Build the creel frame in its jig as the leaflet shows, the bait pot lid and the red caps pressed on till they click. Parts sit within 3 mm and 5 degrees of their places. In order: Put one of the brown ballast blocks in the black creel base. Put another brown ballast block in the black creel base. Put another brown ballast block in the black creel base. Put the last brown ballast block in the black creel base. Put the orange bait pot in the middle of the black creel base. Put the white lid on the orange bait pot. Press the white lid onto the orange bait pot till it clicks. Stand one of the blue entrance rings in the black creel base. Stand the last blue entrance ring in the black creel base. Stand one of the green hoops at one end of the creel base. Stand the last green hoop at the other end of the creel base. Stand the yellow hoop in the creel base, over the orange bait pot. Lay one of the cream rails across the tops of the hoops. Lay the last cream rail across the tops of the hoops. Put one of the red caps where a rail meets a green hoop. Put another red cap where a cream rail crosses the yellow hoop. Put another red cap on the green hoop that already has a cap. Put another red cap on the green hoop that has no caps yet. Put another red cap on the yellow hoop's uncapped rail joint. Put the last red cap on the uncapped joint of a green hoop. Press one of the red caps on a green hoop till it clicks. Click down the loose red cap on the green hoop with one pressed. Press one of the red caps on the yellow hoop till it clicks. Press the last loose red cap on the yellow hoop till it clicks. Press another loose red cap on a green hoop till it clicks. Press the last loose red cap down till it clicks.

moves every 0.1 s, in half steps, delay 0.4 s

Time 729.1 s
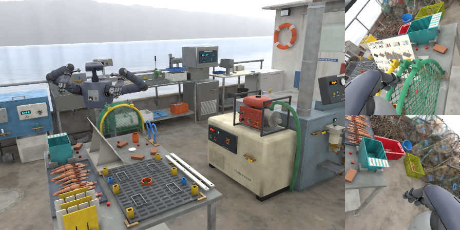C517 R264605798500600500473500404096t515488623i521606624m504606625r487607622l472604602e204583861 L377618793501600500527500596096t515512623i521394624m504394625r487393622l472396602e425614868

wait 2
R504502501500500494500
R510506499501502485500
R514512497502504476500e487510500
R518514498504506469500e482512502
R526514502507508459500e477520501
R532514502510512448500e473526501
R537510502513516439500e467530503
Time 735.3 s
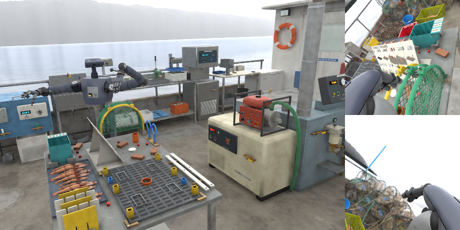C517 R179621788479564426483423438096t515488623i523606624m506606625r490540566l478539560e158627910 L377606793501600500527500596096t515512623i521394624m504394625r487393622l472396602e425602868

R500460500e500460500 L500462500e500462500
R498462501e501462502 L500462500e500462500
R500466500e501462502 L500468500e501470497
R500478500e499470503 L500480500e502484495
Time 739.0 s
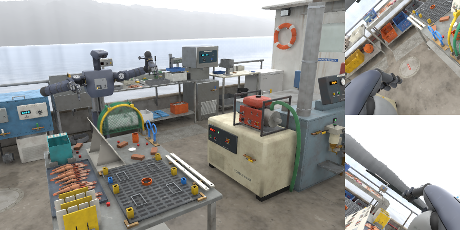C517 R310603744538564433532423444096t515488623i523606624m506606625r490540566l478539560e208608815 L446588888501600500451500587096t515512623i521394624m504394625r487393622l472396602e427584975

R497574478520512508500
R492590471523516511500
R492598471525516512500
R492598471527518512500e532512483
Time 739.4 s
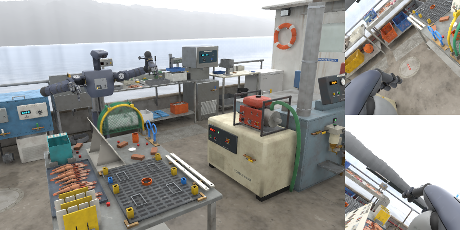C517 R310607743535567435532426441096t515488623i523606624m506606625r490540566l478539560e209608814 L446588888501600500451500587096t515512623i521394624m504394625r487393622l472396602e427584975

R492600471529518511500
R494600470529516511500
R494602470529516509500
R492602469528518507500
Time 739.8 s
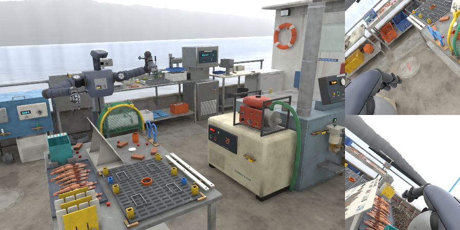C517 R308627738523580445530440426096t515488623i523606624m506606625r490540566l478539560e213612812 L446588887501600500451500587096t515512623i521394624m504394625r487393622l472396602e427584975

R492600469528518507500
R492600469528516507500
R492602471527516505500e552520486
R492600471528518503500
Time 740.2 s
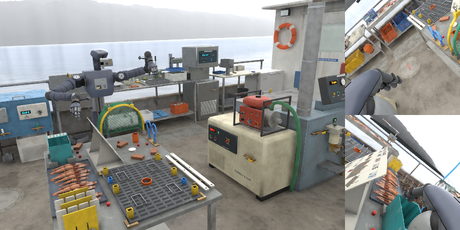C517 R306650732511592462523460411096t515488623i523606624m506606625r490540566l478539560e221616809 L446588887501600500451500587096t515512623i521394624m504394625r487393622l472396602e427584975

R490592470527518504500
R491588474524514502500
R493568479520510502500
R495546487513508502500
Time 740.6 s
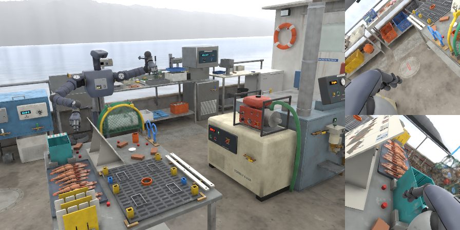C517 R304673726502598481513481403096t515488623i523606624m506606625r490540566l478539560e232622806 L446588887501600500451500587096t515512623i521394624m504394625r487393622l472396602e427584975

R497520492
R497504499500502500500
hold
hold
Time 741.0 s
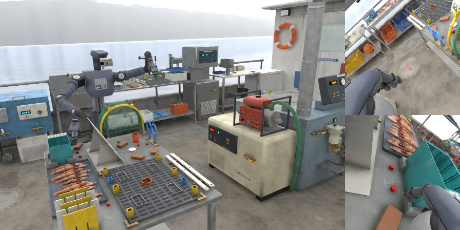C517 R302690721500600499503499400096t515488623i523606624m506606625r490540566l478539560e245627804 L446588887501600500451500587096t515512623i521394624m504394625r487393622l472396602e427584975

R499516498
R501534496
R501540497
R500538500
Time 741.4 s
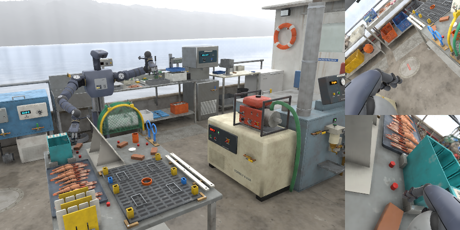C517 R302691721500600500502500400096t515488623i523606624m506606625r490540566l478539560e247627804 L446588888501600500451500587096t515512623i521394624m504394625r487393622l472396602e427584975

R498532501
R498524501
R500512500
R500504500
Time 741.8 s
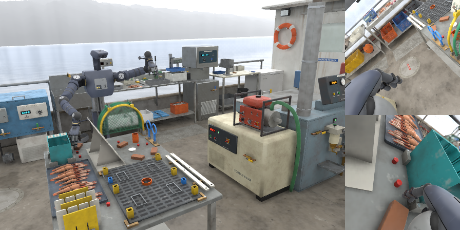C517 R302698720500600500502500400096t515488623i523606624m506606625r490540566l478539560e250630805 L446588887500600500451500587096t515512623i521394624m504394625r487393622l472396602e427584975

hold
hold
Rt500504501i500493501m500496500
Rt500512501i500485501m500488500
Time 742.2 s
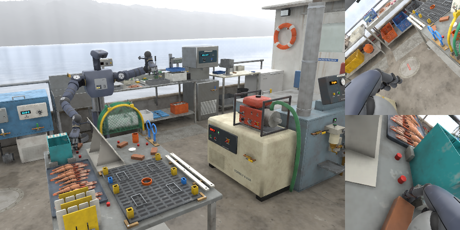C517 R302702720500600500502500400096t515488623i523606624m506606625r490540566l478539560e252632806 L446588887501600500451500587096t515512623i521394624m504394625r487393622l472396602e427584975

Ri501486501m500488500
Rt500511500i501500500m500488500
Rt500511502i500496501m500499500r500500499l501500499
Rt500521503i499489502m500494501r500500497l501500497
Rt501531502i498482502m500488500
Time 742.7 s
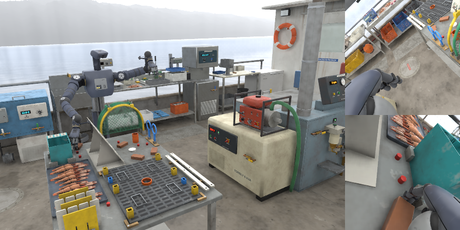C517 R302702720500600500502500400088t515495624i523597625m506598625r490540566l478539560e252632806 L446588887500600500451500587096t515512623i521394624m504394625r487393622l472396602e427584975

Rm500486500r500500497l501500497
Rt501530500i499482501r500500497l501500497
Rm500486499r500500497
Rr500500497l500500498
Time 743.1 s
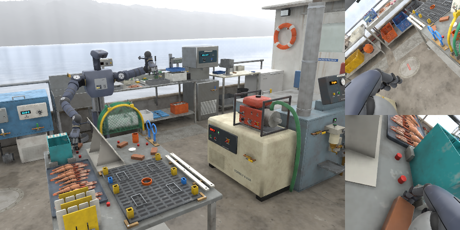C517 R302702721500600500502500400086t515497624i524597625m506598625r490540565l479539559e252632806 L446588888500600500451500587096t515512623i521394624m504394625r487393622l472396602e427584975

R500496500r500500497l500500498
R501476502
R501450504500498500500t502530500r500501498l500501498e474476492
R503420516499492498500e452462489
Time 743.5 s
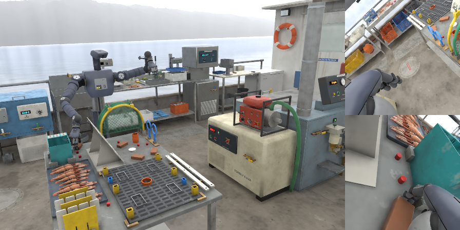C517 R302702720500600500502500400084t515498625i524597625m506597625r490540561l479539555e252632806 L446588887500600500451500587096t515512623i521394624m504394625r487393622l472396602e427584975

R505400534499486498500
R509398552500480500500r499501499l500501499
R513400563500474500500
R515406569500472500500
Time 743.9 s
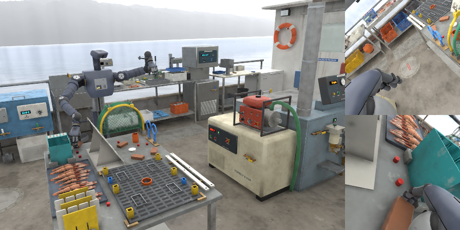C517 R302696721500600500503500400084t515498625i524597625m506597625r491540558l479540552e250630805 L446588887500600501451500587096t515512623i521394624m504394625r487393622l472396602e427584975

R514406567500472500500t501530500r500501499l500501499
R514406567502472499500
R515404569502474499500
R515404569500474500500e470464504
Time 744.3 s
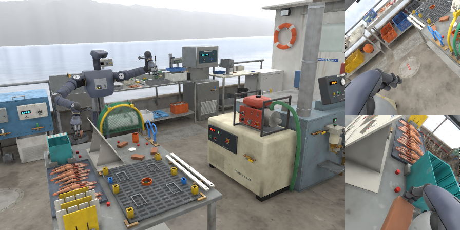C517 R304676732500600499519500402084t516498625i524597625m506597625r490541557l478541551e236622805 L446588887500600500451500587096t515512623i521394624m504394625r487393622l472396602e427584975

R515404569500472500500e475460502
R515406569502472499500
R520408569502470499500
R530412568500470500500
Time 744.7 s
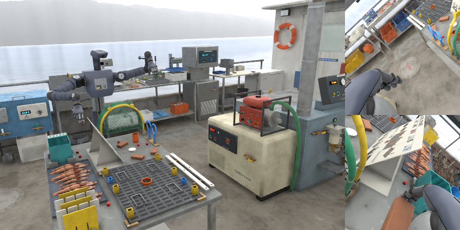C517 R307657747500600499538500407084t516498625i524597625m506597625r490542556l478542551e226616806 L446588887500600500451500587096t515512623i521394624m504394625r487393622l472396602e427584975

R543418570500468500500
R558430571502466499500
R572444568502466499500
R585460562499466498500e564488476
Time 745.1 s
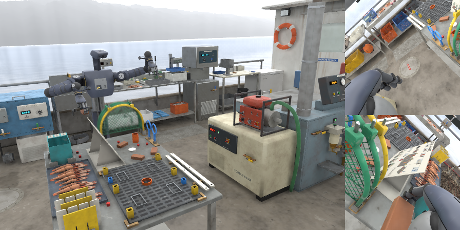C517 R311639762500600500557500418084t516498625i524597625m506597625r490542556l478542551e222609807 L446588887500600500451500587096t515512623i521394624m504394625r487393622l472396602e427584975

R593474555499466498500e573490477
R595488554500468500500e580496479
R595496556500468500500e579498484
R592510559502466499500e575508489
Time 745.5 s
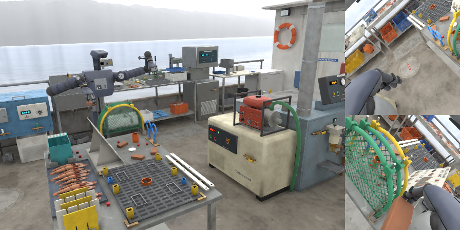C517 R324626776500600500575500434084t516498625i524597625m506597625r490542556l478542551e229605803 L446588887501600500451500587096t515512623i521394624m504394625r487393622l472396602e427584975

R588518559499464498500e572512494
R581532563500464500500e565520499
R575542565500464500500e565526503
R567552566499464498500e555530507
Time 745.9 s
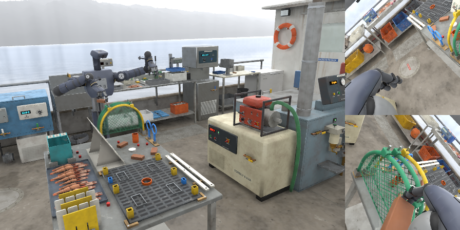C517 R345625788500600500589500455084t516498625i524597625m506597625r490542556l478542551e245604799 L446588887500600500451500587096t515512623i521394624m504394625r487393622l472396602e427584975

R561558566499464498500e552534510
R556562565502464499500e553536513
R556562565502466499500e554534515
R558562565499466498500e555534519
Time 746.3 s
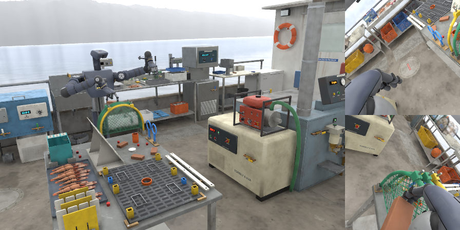C517 R362634802500600500598500481084t516498625i524597625m506597625r490542556l478542551e261608798 L446588887501600500451500587096t515512623i521394624m504394625r487393622l472396602e427584975

R557562567499464498500e559534524
R557560567499464498500e560532528
R556562565500466500500e564530533
R553558562500468500500e563528536
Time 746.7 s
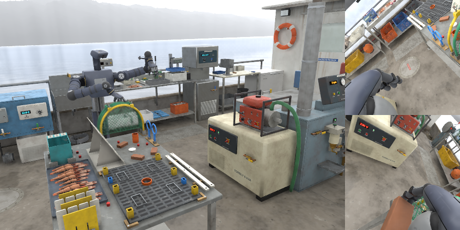C517 R375648816500600500600500508084t516498625i524597625m506597625r490542556l478542551e273616801 L446588887501600500451500587096t515512623i521394624m504394625r487393622l472396602e427584975

R549552557499470498500e559524537
R538540544499476498500e546518531
R526524531499484498500e533512523
R510508516500492500500e517504511
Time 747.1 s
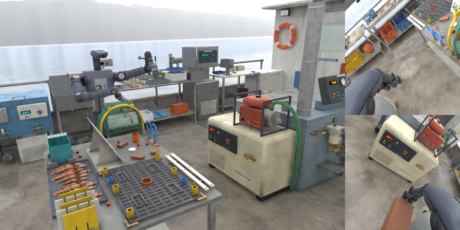C517 R388663830499600500594500534084t516498625i524597625m506597625r490542556l478542551e287623808 L446588887500600500451500587096t515512623i521394624m504394625r487393622l472396602e427584975

R502498506e503498503
Re500498500
R498494501
B500500501
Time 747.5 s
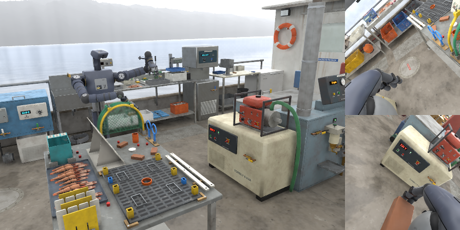C517 R396672839500600500587500549084t516498625i524597625m506597625r490542556l478542551e297628814 L447589887500600500451500587096t515512623i521394624m504394625r487393622l472396602e427584975

B500500509
B500500523
R499494503499498498500 B500500540
R502494506 L501500508 B500500553
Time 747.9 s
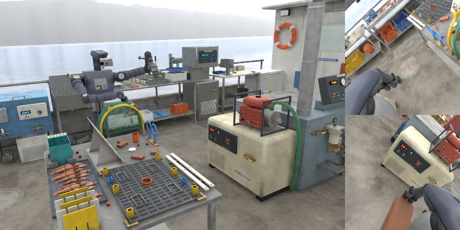C517 R396672839500600500587500549084t516498625i524597625m506597625r490542556l478542551e298628815 L446588887500600500451500587096t515512623i521394624m504394625r487393622l472396602e427584975

R503494508500500500500 B500500563
B500500568
L497498503 B500500569
B500500565
